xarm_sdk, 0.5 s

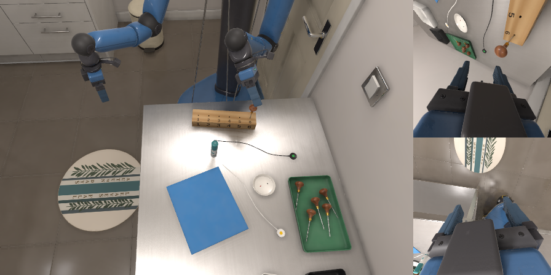R 585 -347 887, 5 -1 -100, -71 -71 -3, 94. L 457 258 973, 40 61 -68, -85 -2 -52, 56. Base. Camera 1092 290 1757, -46 -16 -87, -37 93 2
right.set_servo_cartesian([585.4, -347.0, 886.7, -178.3, -2.6, -45.1])
right.set_gripper_position(850)
left.set_servo_cartesian([456.8, 258.2, 972.6, -142.7, 30.9, -67.4])
left.set_gripper_position(511)
base.move(0.0, 0.0, 0.0)

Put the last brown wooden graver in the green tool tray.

right.set_servo_cartesian([585.5, -347.0, 886.5, -178.3, -2.6, -45.1])
left.set_servo_cartesian([436.7, 222.0, 955.5, -149.7, 36.2, -79.9])
